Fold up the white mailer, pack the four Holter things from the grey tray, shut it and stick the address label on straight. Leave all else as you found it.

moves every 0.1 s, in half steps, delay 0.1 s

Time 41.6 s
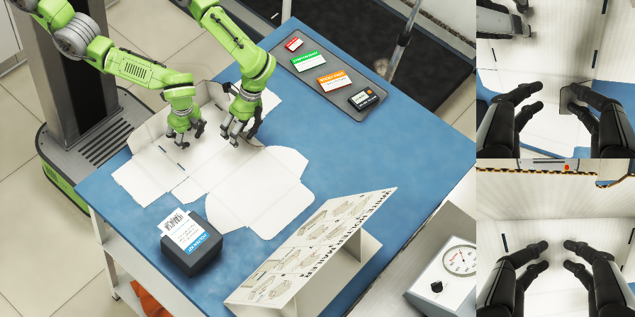C557 R493888513509599508570488570023t519481646i518520647m482520647r482480646e420823543 L529879509487597478570524567040t518528646i518472647m482472647r482528646e492810583

L549502536521500498500
L549502536521500498500
L545502534520500499500
L537502526517500498500
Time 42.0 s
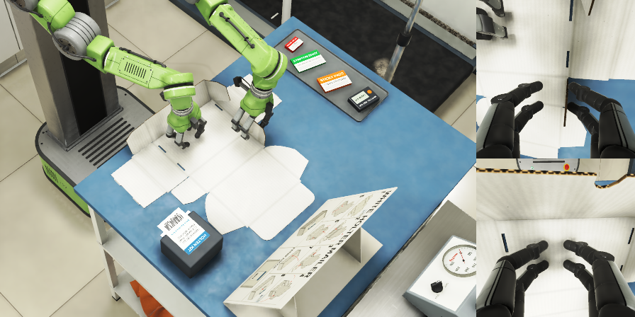C557 R493888513509599508570488570023t519481646i518520647m482520647r482480647e419823543 L538879516488599491570515570039t518527646i518472647m482472647r482528646e498804580

Rr500486504 L524502517
L512502506505500497500
hold
Rt499490503 L503502496
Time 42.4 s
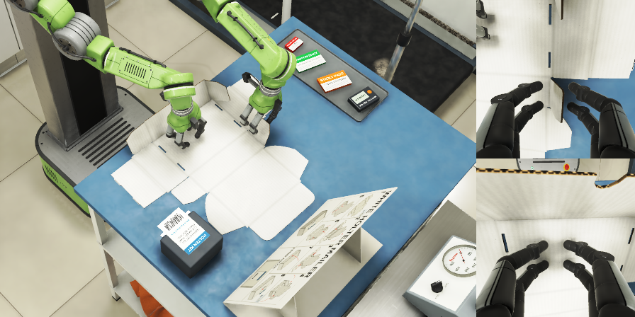C557 R493888513509599508570488570023t519481646i518520647m482520647r482480647e419823543 L543879521489599499570509570039t518527646i518472647m482472647r482528646e502799579

hold
hold
hold
Rr500486504 Lt500519500i500509500m500508501r500494502
Lt500524500m500515496r500486496
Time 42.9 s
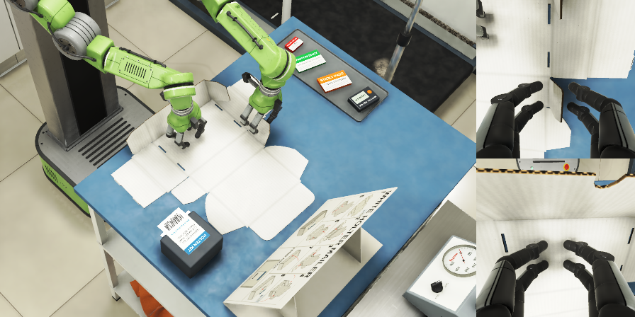C557 R493888513509599508570488570024t519481646i518520647m482520647r482480647e419823543 L543879521489599499570508571040t518528646i518472647m482472647r482528646e501799579

Lt500523500i500509500m500515496r500486496
Rt498491503 Lt500515500i500508500m500514495r500486495
Lt500510500m500514494r500486494
Lt500509500m500513494r500487494
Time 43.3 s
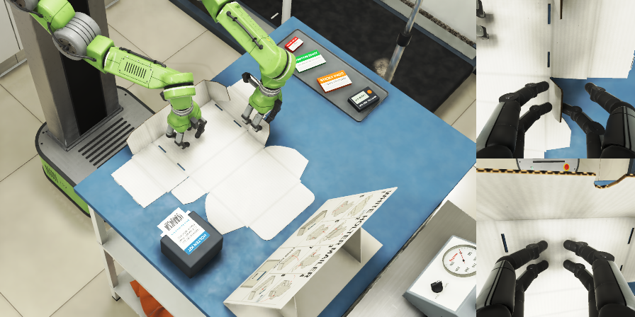C557 R493888513509599508570488570024t519481646i518520647m482520647r482480647e419823543 L543879521490599499570508571056t518555647i518483647m482489643r482512643e501799579

Lt500508500m500513493r500487493
Lm500513493r500487493
hold
hold
hold
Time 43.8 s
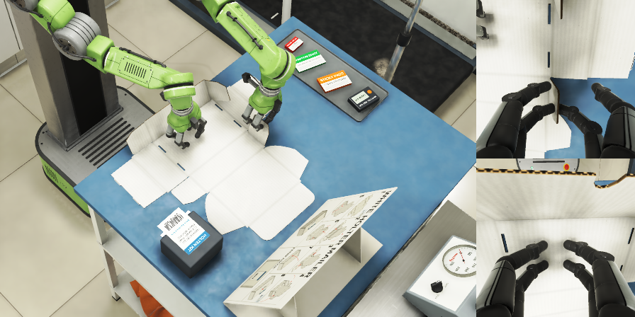C557 R493888513509599508570488570023t519481646i518520647m482520647r482480647e419823543 L543879521489599499570508570063t518565647i518485647m482493641r482508640e501799578

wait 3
L503500496
hold
Rt498491503
hold
L497498499498500496500
L487490504493500490500
Rt498491503 L478486510489502486500
L473486513488502484500
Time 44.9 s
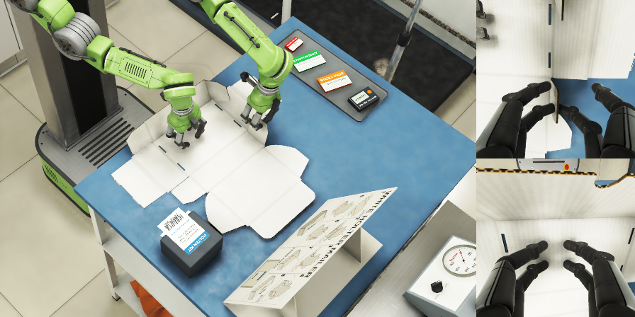C557 R493888513509599508570488570023t519481646i518520647m482520647r482480646e419823543 L542878521492600497571508570063t518565647i518485647m482493641r482507640e498804582

Rr500485504 L473490513487500482500
L472496516486498480500
L470500517486498480500
L471502518487500482500
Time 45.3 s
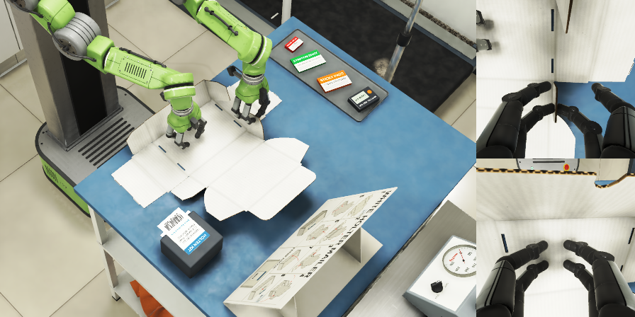C557 R493888513509599508570488570023t519481646i518520647m482520647r482480646e419823543 L536876524505599487572505570063t518565647i518485647m482493641r482507641e486818593

L471504518490500485500
L471508518495500489500
L470510517499500494500
L471514514
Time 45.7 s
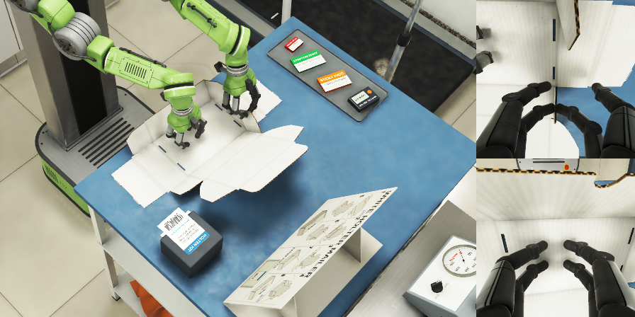C557 R493888513509599508570488570023t518481646i518520647m482520647r482480646e419823543 L531876528517597480572502570063t518565647i518485647m482493641r482507641e477825602

Rt498491504 L474516515505498502500
L475518517510498506500
L477522513514500511500
L481526511515502513500
